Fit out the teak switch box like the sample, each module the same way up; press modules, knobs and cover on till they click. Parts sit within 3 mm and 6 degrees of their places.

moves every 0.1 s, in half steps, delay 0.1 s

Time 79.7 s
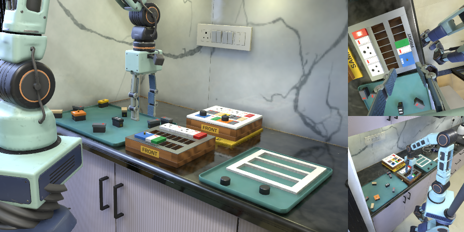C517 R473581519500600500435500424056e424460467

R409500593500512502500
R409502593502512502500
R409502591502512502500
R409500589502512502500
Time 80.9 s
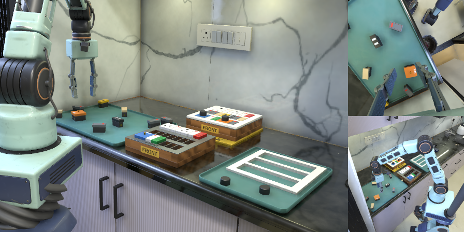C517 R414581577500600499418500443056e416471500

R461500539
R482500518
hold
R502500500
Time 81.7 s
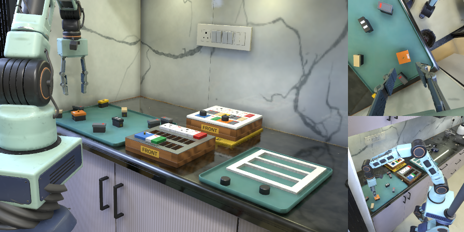C517 R405581587500600500417500445056e413475507

R518558484
R511554491
R505548495
R502538498
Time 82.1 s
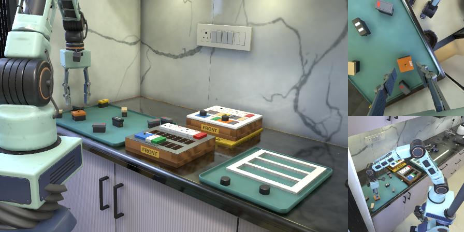C517 R408592584500600500417500445056e414476508

R500528500
R500520500
R500510500
hold
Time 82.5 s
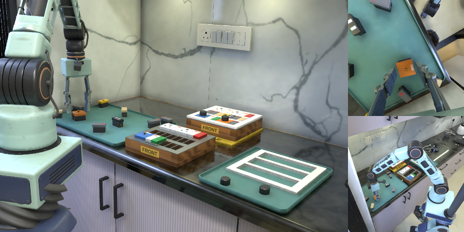C517 R409599583500600500417500445056e414478511

hold
R500500500500500500480
hold
hold
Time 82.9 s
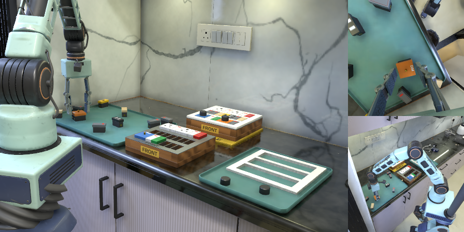C517 R409599583500600500417500445050e414478511

hold
hold
hold
R500482500
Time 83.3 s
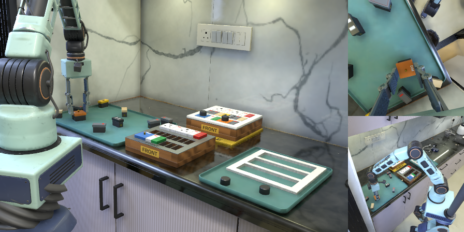C517 R409599583500600500417500445043e414479511

R500452500500502500490
R515428490500514500500
R541424472500534500500
R568438453498552500500
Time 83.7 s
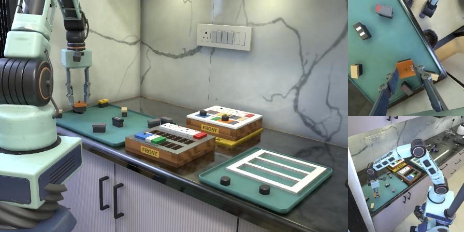C517 R411588582501600500413501451043e414475507

R589462438498566500500
R598486431498574500500
R601496426500582500500
R599500425500586500500
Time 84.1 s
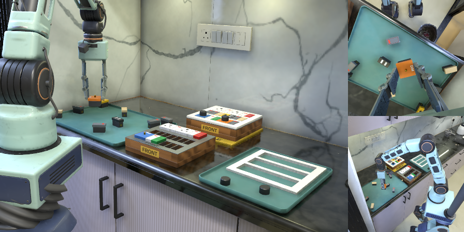C517 R430581568500600500400500501043e417468494

R597500423498590500500
R591500424498588500500
R588500420498590498500
R584500418498590498500
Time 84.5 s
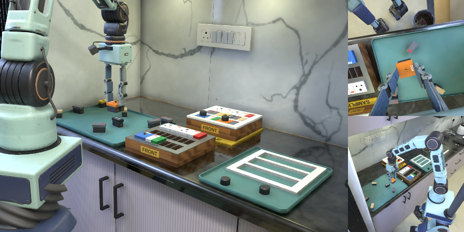C517 R451581551499600500422499563043e420464485

R584500414500592498500
R581500413500590500500
R581500409498588500500
R580500405498588500500
